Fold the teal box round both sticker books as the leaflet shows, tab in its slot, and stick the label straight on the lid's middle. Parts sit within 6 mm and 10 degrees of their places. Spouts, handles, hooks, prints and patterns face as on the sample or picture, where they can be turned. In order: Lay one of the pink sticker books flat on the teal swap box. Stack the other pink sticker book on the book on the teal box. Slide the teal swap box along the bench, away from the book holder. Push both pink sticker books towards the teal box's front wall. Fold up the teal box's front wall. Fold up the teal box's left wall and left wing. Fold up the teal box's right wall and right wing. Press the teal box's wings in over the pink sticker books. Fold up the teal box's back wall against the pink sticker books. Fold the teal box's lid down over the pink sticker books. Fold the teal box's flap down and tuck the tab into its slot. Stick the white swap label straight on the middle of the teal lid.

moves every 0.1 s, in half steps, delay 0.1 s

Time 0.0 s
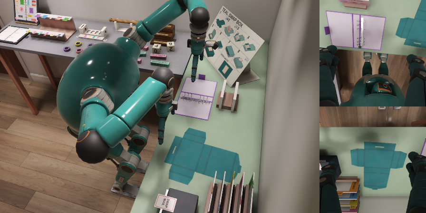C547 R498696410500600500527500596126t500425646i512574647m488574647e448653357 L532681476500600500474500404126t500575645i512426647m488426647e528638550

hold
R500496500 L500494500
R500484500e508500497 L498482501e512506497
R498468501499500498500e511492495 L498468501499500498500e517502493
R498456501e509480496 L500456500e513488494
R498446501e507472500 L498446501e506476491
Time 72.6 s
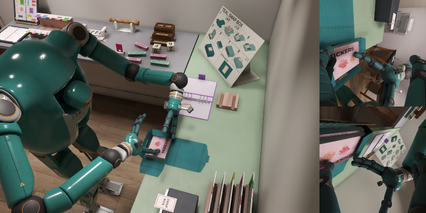C547 R481723421555537575464430562126t500418642i512581643m488581643e402682323 L498718415473549417485413453126t500580643i512421644m488422644e458712509

L498528500
L500520500m500499499
Rt500488492 L500518498500500500500
Li500495498m500494497
Rt500488493 Li500493498m500492497
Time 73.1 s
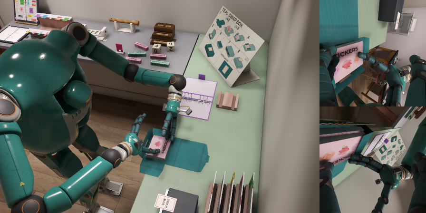C547 R481723421555537574464430562126t500418641i512581643m488581643e402682323 L498721416474551418484414451126t500580643i512426646m488427646e457713510

Rt500488493
Li500491497m500490496
Rt500489494
Li500494497m500488495
Li500494497m500487494
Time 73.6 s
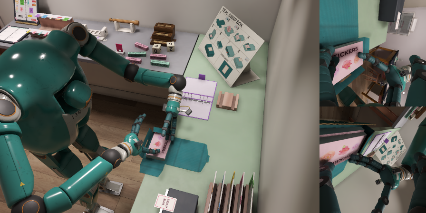C547 R481723421555537574464430562126t500419642i512581643m488581643e402682323 L498721415474551418484414451126t500580643i512423645m488427646e457713510

Rt500489493 Lm500486494
Li500494497
Rt500489493 Lm500485493
Lm500485492
Li500495497m500484492
Lm500483491
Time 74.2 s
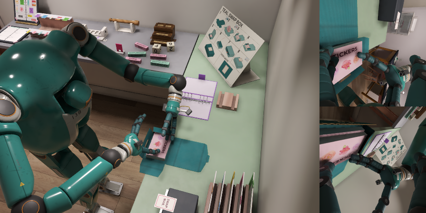C547 R481723421555537574464430562126t500419642i512581643m488581643e402682323 L498721415474551418484414451126t500580643i512421644m488426646e457713509

Rt500489494
R498514498 Lm500482491
R498502496 Lm500482491
R497486492t500490494 Li500497498
R495482486 Lm500481490
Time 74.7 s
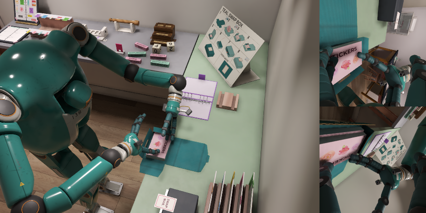C547 R481723421555538575465430562126t500415640i512581643m488581643e402682323 L498721415474551418484414452126t500580643i512420643m488425645e457713509

R490486483500502504500t500499499 Li500497499m500480489
R474498466496504504500t500506504 Li500498499
R459508448490508505500t500508505 Li500499500m500480489
R447522435484512506500 Lm500479488
R445534431481514506500
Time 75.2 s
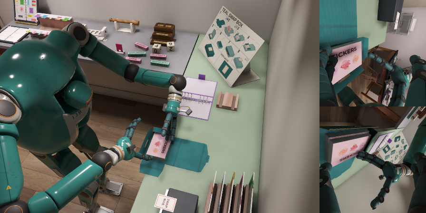C547 R474721411557543570470432567126t500416640i512581643m488581643e394678318 L498721415474551418484414452126t500580643i512419643m488424645e457713509

R456542440482514506500 Li500500501m500479488
R470548459486512505500 Li500501501m500479488
R486550485492506503500 Li500502501m500478488
R501548508496502502500 Lm500478487
R510532523 Li500502501
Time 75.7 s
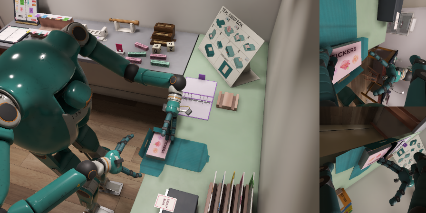C547 R465733400561554558479440577126t500417641i512581643m488581643e378682315 L497720415474551418484414452126t500580643i512420644m488423646e457713509

R513510529 Li500502501m500476484
R512486523
R510466515 Li500501500m500475482
R515452511 Lm500476483
R525444512 Lm500474480
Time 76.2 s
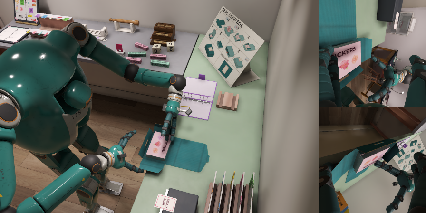C547 R467731406561554558480440577126t500417641i512581643m488581643e382688318 L497720414474551418485414452126t500580643i512422644m488423647e457713509

R536446520t500501501 Lm500476481
R543454532500500500500 Lm500476480
R544468542 Lm500480483
R537484549t500502500 Lm500481483
R527498550 Lm500481483
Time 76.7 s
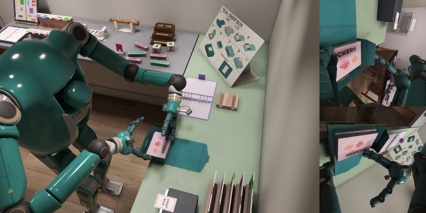C547 R477719414561554558480440577126t500418642i512581643m488581643e393686321 L498720415474551418485414452126t500580643i512422644m488424646e457713509

R519506544 Lm500483487
R514512537 Lm500486491
R511518531 Lm500485492
R506524518t500500501 Li500498499m500486494
R500526504t500501501 Lm500484494
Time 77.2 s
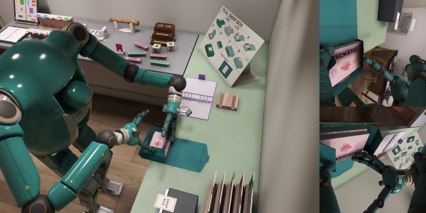C547 R481721424561554558480440578126t500418641i512581643m488581643e402693329 L498721415474550417484414452126t500580643i512423645m488423639e457713509

R495522488 Lm500486496
R494512479 Li500497499m500485496
R491504473 Lm500486496
R491500469t500496498i500501499m500501499 Lm500488497
R491492473t500493496i500503498m500503498 Lm500488497
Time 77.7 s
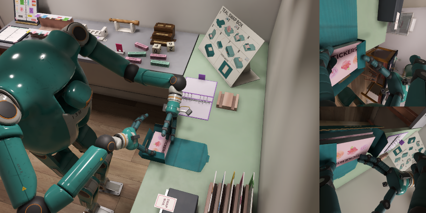C547 R480724420561554558480440578126t500421643i512581643m488581643e399693328 L498721415474550418484414452126t500580643i512421644m488424643e457713509

R494484477t500495497i500501499m500501499 Lm500486496
R494484477t500492495i500504497m500504497 Lm500483493
R491490473t500496498i500501499m500501499 Li500501500
R487500475498502500500t500495497i500506496m500506496 L500506496m500482491
R486512479494504503500t500501500i500502498m500502498 L499494494498502502500
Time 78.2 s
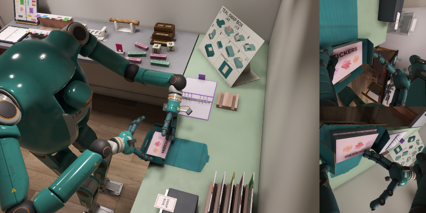C547 R477721413561554558480440578126t500411637i512585640m488584641e395687322 L498721415474551418484414451126t500580643i512421644m488424646e457713509

R487528493490508503500t500497497i500506495m500506495 L512490495496502502500m500483491
R491542507486510503500t500500499i500501499m500501499 L526490501494502501500
R498548518486512505500t500495496i500505496m500506496 L539498510492502501500m500492495
R504544524484512506500t500497498m500504498 L548510515492500503500m500497497
R511534533482514506500t500495497i500505497m500505497 L538528520492500503500m500500499
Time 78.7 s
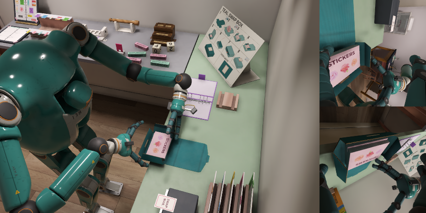C547 R475730413563562546489448585126t500408634i512590636m488591636e393694325 L504718415472548417485412455126t500580643i512422644m488411640e460710507

R518522540481514506500t500497498 L522542522492500503500m500505502
R523512546477518508500t500497498i500503499m500503498 L508542515m500510505
R527510544473522509500 L503534508498500500500m500510505
R525510532471522509500t500499499m500501499 L500522502m500507503
R524514516471522509500t500500499 Lm500502501
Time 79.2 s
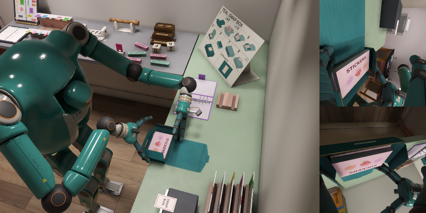C547 R480735423564574521506467594126t500404631i512595633m488595633e409703342 L508726419471544415486410458126t500580643i512422644m488422644e461710507

R522520504471522509500 L498512496
R520526500471522511500 Li500497499
R518528498473522511500t500501500 Li500496499
R516530498477518508500 Lm500496499
R510522499484512504500 Li500495498
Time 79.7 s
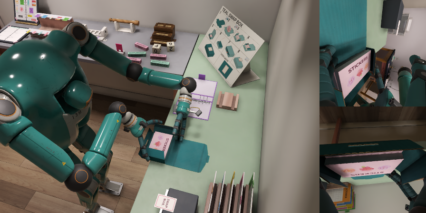C547 R485742424558581489528494596126t500404630i512595633m488595633e423703361 L508726419472545415485411457126t500580643i512425645m488425645e461709507

Rt500499500m500499501 Li500494498m500495499
Rt500502502i500497502m500496503 Li500493497m500495498
R502502498 Lm500494497
Rt500503503 Li500493497
Rt500503502i500496502m500498501 Li500493497m500494497
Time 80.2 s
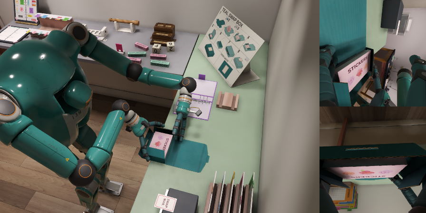C547 R486743424556581483531499595126t500404631i512595633m488592635e425703365 L508726419472545415485411457126t500580643i512424645m488424646e461709507

Rm500498501 Li500492496m500493497
Rt500504503i500494503m500496502
Rt500502502i500496503m500498501 Li500492495m500493496
R502502498i500497502 Li500492496m500493496
R500500498t500499500 Li500491496m500492496
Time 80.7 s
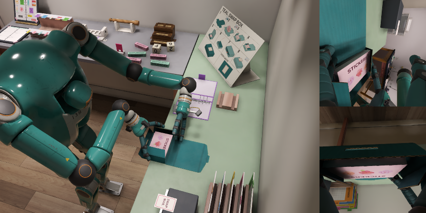C547 R486743424556581483531499595126t500407634i512592634m488589637e425703365 L508726419472545415485411457126t500580643i512423645m488424645e461710507

R498500496t500501500i500496502m500499500 Li500491496m500492496
R498500496 Lm500492496
R498498496t500504502i500495503m500497502 Li500491495m500492496
R498498496t500504504
R498498496t500504503i500497502
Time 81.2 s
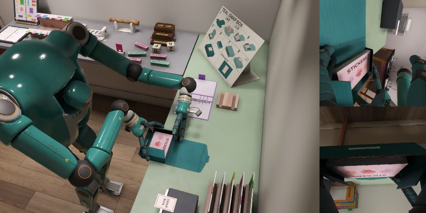C547 R485743423556581483531498595126t500409634i512589636m488587638e425703365 L508726419472545415485411458126t500580643i512423644m488423644e461710507

R498498496 Li500490496m500491496
R498498496t500503501i500497502m500498501 L498506498
R498498496t500502501 L498492498
R496498496 L502484502498500502500
R496496496t500501501 L507482507496500504500
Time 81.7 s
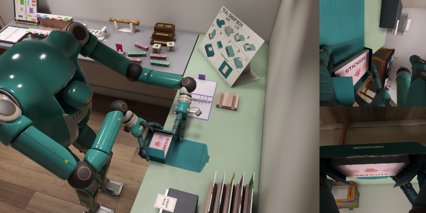C547 R484742422556581483531499595126t500413637i512587638m488584640e424703363 L508725418471545415486411458126t500580643i512417643m488417642e461710507

R496496496t500502501i500498501m500499501 L516484515491498507500i500501500m500503502
R495498494t500503502m500498502 L527492527485496514500i500507503m500506503
R496500496t500503502i500497502m500497502 L536498537484496518500i500507503m500507503
Rt500504503i500496503m500496502 L540502538482496520500i500505502
Rt500505503i500495503m500495502 L538502534484496518500
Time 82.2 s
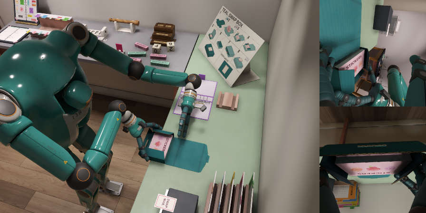C547 R483741421557581483531499595126t500416639i512585639m488582641e424703362 L515721425469532410497405468126t500580643i512420643m488420644e463707507

R500502500t500506503i500494503m500495502 L529504527487496515500
Rt500507503i500494503m500494503 L518502518491498509500
Rt500506503i500494503m500495503
Rt500510505i500490505m500491505
Rt500510505i500491505m500491504
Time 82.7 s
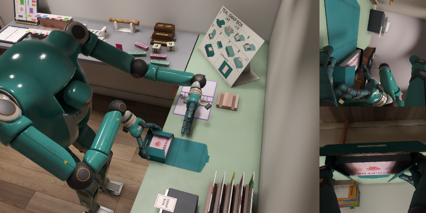C547 R483741421556581483531499595126t500423643i512578643m488575645e424703362 L520721430469521407506403477126t500580643i512421644m488422644e467702505

Rt500514506i500487506m500486505
Rt500515505i500486506m500486504 L502502500500500502500
Rt500516505i500486505m500486504
Rt500519505i500485504m500484503
Rt500519505m500483503
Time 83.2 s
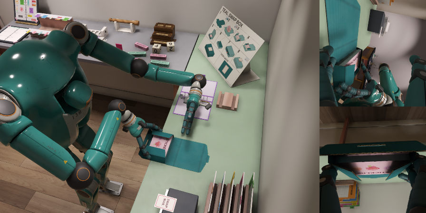C547 R483740421557581483531499595126t500426646i512574646m488570647e424703362 L521721430469520407507403476126t500580643i512421644m488422644e467702505

R502506500t500520506i500484505m500482504 L500502500
hold
R502504500
R502506502
Rt500521505i500486504m500481504
hold
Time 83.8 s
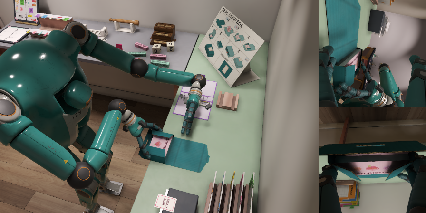C547 R483740422556581483531499595126t500426646i512573646m488569648e424703363 L520722430469521407507403476126t500580643i512421644m488422644e467702505

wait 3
Rt500521506i500488504m500480504
hold
hold
R500496500497500488500 L502504502
R500486502492500477500t500520505i500489503m500479504 L502508504
R500478502491500471500 L504508504
R498474502491500473500 L504504500
R496484500494500482500m500478504 L498502482
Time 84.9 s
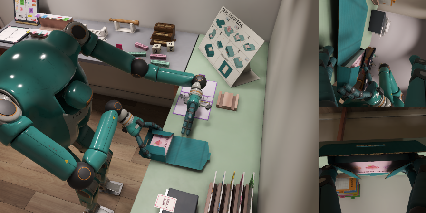C547 R484738422567572479531499595126t500426646i512573646m488569648e424704363 L521723431469520407507403476126t500580643i512421644m488422644e467702505

L493502467
L492500461
L490496465500500498500
L488486483493498489500
R500500500 L486476499488496481500
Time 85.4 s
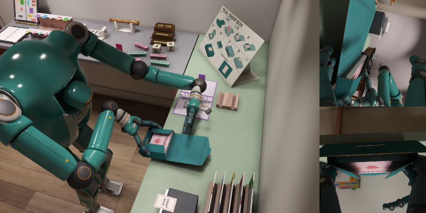C547 R483736422572566478531499595126t500426645i512573646m488569648e424704363 L520722423469521407506403476126t500580643i512421644m488422644e467702501

R504500500 L489460507490498483500
R514498497 L490448505493502489500
R535500486e511484493 L492450503495502494500
R552502481i500491503m500477504 L492466501t500497501i500503502m500499500
R553500483500500502500 L500486496502500500500i500503501m500503501
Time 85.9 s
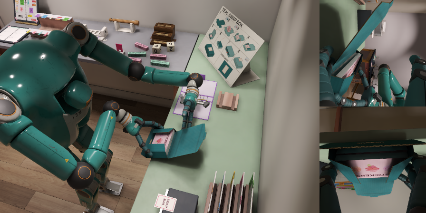C547 R487736421572566478530499595126t500426646i512571647m488568648e425702362 L517712423472517406494402484126t500580643i512421644m488420643e463707505

R539500486t500520505i500492502m500476504 L507502489504502500500t500491504i500507503m500509504
R529502489500502504500 L511512485504502500500t500486505i500511504m500515506
R521502492501502506500 L513512485504500500500t500487504i500510503m500515506
R518504494501502506500 L512514483506500501500t500489502i500509502m500515505
R514504497501500506500 L512512483506500501500t500496501i500503501m500511504
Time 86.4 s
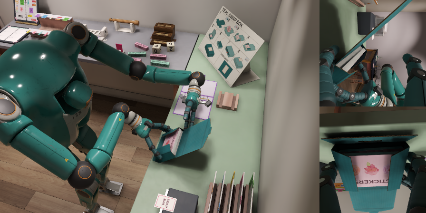C547 R496736418571568479530498595126t500425645i512569647m488567648e426699361 L519711422472521406490402481121t500566648i512432648m488423645e465704503

R512506497 L510512483504500502500t500497501i500503501m500511504
R510506497501500506500 L510512483504500500500t500501500i500500501m500508503
R510506497 L510512483504500500500t500498500i500501500m500509503
R510506499501498506500 L510510483504500498500t500501500i500499500m500507503
R510508499501498506500 L509510485t500498500i500501500m500509503
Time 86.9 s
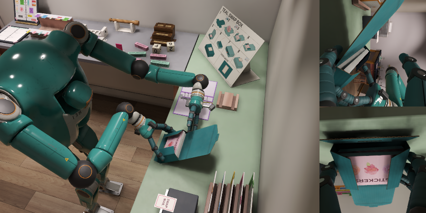C547 R498736416568570479532498595126t500425645i512569647m488567648e427698361 L523715418472526408489404476112t500561649i512436649m488427646e469699499

R512508497 L507510487502500498500t500501500i500499500m500507503
R514508497498498504500 L505510487502502496500t500499500i500501500m500509503
R514506497501498506500 L505508485501502494500t500501500i500499500m500507503
R514506497 L503506486501502494500t500499500i500501500m500509503
R514508499 L503506488501502494500t500501500i500499500m500507503
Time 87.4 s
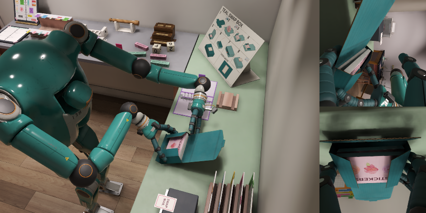C547 R501736415565573479532498595126t500425645i512569647m488566648e428697362 L525718416472529409484405474112t500560649i512436649m488427646e471696496

R514508499498498504500 L503506488499504492500t500499500i500501500m500509503
R514508499 L501506488499504492500t500501500i500499500m500508503
R514508499500496504500 L501508486499504490500t500499500i500502500m500509503
R514508499500496504500 L501508486499506488500t500501500i500501500m500508503
R514508499500498504500 L501508486497508486500t500499501i500502501m500509503
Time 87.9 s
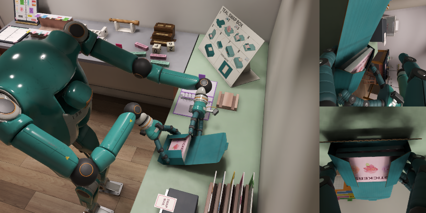C547 R504737414563575480532498595126t500424645i512569647m488566648e429696362 L526720414472533410475407474113t500560649i512434649m488427646e472693493

R512508501501498506500 L499510486496508482500t500497501i500504501m500510503
R510510501501496506500 L497514486495510474500t500491501i500515502m500521505
R508514501501496508500t500522506m500481504 L495518488493514469500t500490500i500512502m500517504
R504518504501496508500 L489516491491516467500t500492499i500510501m500515503
R502520504503494510500 L481512494491518467500t500498499i500505501m500509502
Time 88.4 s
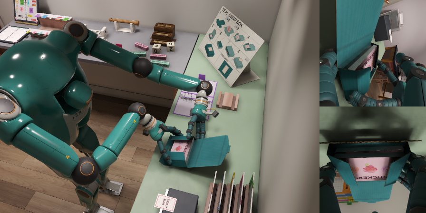C547 R506737413560578480533498594126t500423644i512568647m488565649e430695363 L526724413472536411454413479098t500553650i512441649m488436648e473690490

R500522504 L479510496491518467500t500498500i500506501m500509502
R498522504501494506500 L479508494489518467500t500497500i500507501m500510502
R498522504t500528508i500486504m500487502 L479508494489518467500t500493499i500514500m500516501
L479506492489516467500t500491498i500514500m500517501
L479504490489516469500t500491497i500513499m500517500
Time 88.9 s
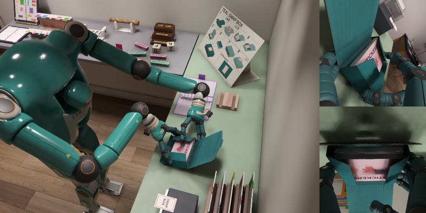C547 R507738413557580481533499594126t500422644i512567648m488564649e431695364 L522728414471538412428431494087t500547650i512444649m488440648e470696493

R498522502 L481504490491514475500t500492497i500511499m500517500
L487500489494510484500t500493498i500511499m500518500
L491498489t500493498i500512499m500519500
Lt500516499i500494498m500502499
Li500491499m500501500
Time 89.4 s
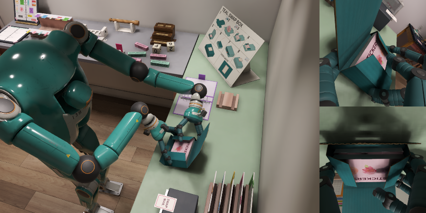C547 R507738414557580481533500595126t500421643i512567648m488564649e431695364 L520730414472539412416446503064t500534646i512456648m488449647e468700495

Li500491499m500502500
Li500495499m500507501
Lt500498500i500499500m500505502
L504494496498498504500t500491500i500506501m500509502
L510492495497494510500t500489500i500509501m500511502
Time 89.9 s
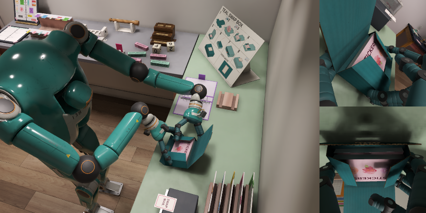C547 R507738414557580481532500595126t500422644i512567648m488564649e431695364 L519730413471539413416445504090t500550645i512446646m488441645e468700494

L516492496497490512500t500486500i500512501m500516502
L516492498497490514500t500487499i500511500m500517502
L518492498497488514500t500496500i500505500m500511501
L518490498500488516500t500512501i500495500m500502501
L518492500500488518500t500522501i500488500m500496500
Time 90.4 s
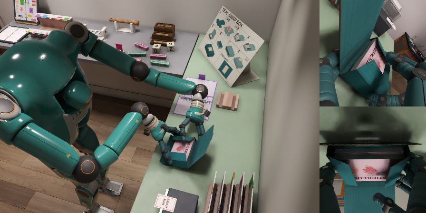C547 R507738414557580481532500595126t500422644i512568648m488565648e431695364 L523728413474533409423436499063t500533645i512457647m488449647e469698493

L518492500500486518500t500509500i500498500m500507500
L518492500500484520500t500509499i500494499m500501499
L518492500500484524500t500507499i500495499m500500499
L520492500501482526500t500512500i500489500m500492500
L520492498503482528500t500503500i500497500m500499501
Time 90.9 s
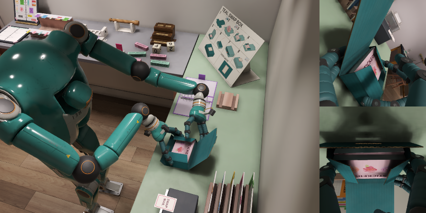C547 R507739413557580481532500595126t500423644i512568648m488565648e431695364 L528726413479529406437423490089t500553646i512448647m488446646e470696492

Ri500484503 L520492498503482528500t500508500i500493500m500493501
L520490498501482528500t500502500i500498500m500499501
L518492500501482526500t500508500i500492500m500493500
L518494500501484526500t500503500i500497500m500498500
L516496500500484524500t500507500i500493500m500494500
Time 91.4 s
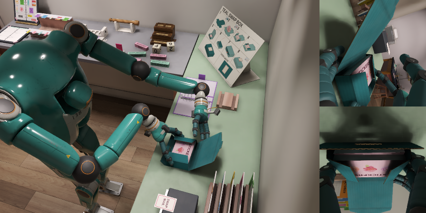C547 R508739413557580482532499595126t500423644i512569647m488565648e431695363 L533723412488526404461410480108t500562646i512439647m488435646e470696493

Rt500525506i500483504 L516494498500484522500t500503500i500496500m500497500
L514496501500486522500t500506500i500494500m500494500
L516496500498486522500t500503500m500498501
L516496500498486522500t500506500i500495500m500496501
L514496501498488522500
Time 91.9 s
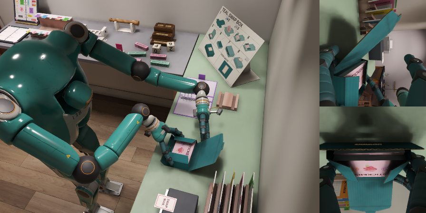C547 R508739413557580482531499595126t500423644i512569647m488565648e431695363 L537722412495524403485404477126t500571646i512430647m488425646e470697493

L514496501500488520500t500505499i500495499m500499500
L512498501500488520500t500504498i500496498m500499499
L512500501498488520500t500504498i500496498m500500499
L512500501498490516500t500503498i500497498m500500499
L506500499499494510500m500502500
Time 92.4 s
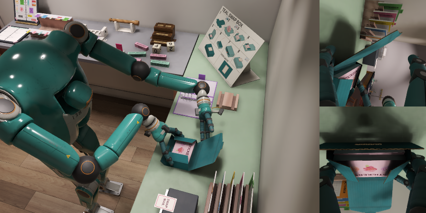C547 R508739413557580482531499595126t500423644i512569647m488565648e431695363 L541721412502523403506403477126t500578644i512424645m488419644e470697493

Lm500503500
L500500500
Lm500503501
Lm500503501
R496516500503498506500
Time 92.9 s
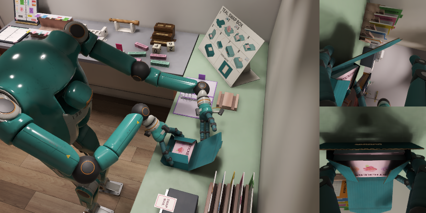C547 R508739413557580482531499595126t500423644i512569647m488565648e431695363 L542721412503523403511403478126t500580643i512422644m488420643e470697492

R502518496505498508500 Lm500503501
R503520494505500508500 L500498500498500502500m500503502
R505520491503500508500 L500496500498500504500m500504502
Ri500481505 L498492500497502508500
L494488499497504512500m500504502
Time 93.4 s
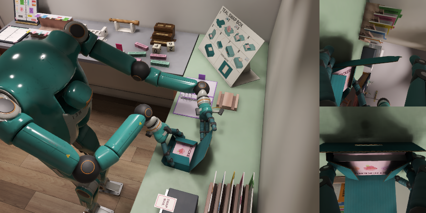C547 R509740412553583484531499595126t500424644i512570647m488566648e431694364 L542720412503522402512403478126t500580643i512422644m488420643e470696492

L488492499499506510500
L486498501500508504500
Rt500523507i500479505 L490502503500506502500
hold
hold
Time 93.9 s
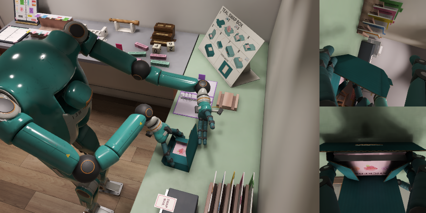C547 R509740412553583484531499595126t500424644i512570647m488566648e431694364 L539718413496521402515403479126t500580643i512422644m488423645e471695493

hold
L498504496t500497501i500501500
L497508492502502502500t500492503i500505502m500503501
L495510490504502500500t500486505i500509504m500508503
L493512491504502500500t500485505i500512504m500511504
L493514489504502500500t500481505i500515505m500516505
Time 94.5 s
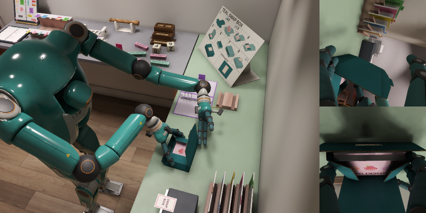C547 R509740412553583484531499595126t500424644i512570647m488566648e431694364 L539719412495522403513404477126t500572646i512426646m488426646e471694492

L493512487504502500500t500489502i500510503m500512503
L491512489502502498500t500489501i500510502m500511502
L491512491502502496500t500494500m500505501
L493512491504504496500t500493499i500507500m500506500
L493512491504504496500i500505499m500504499
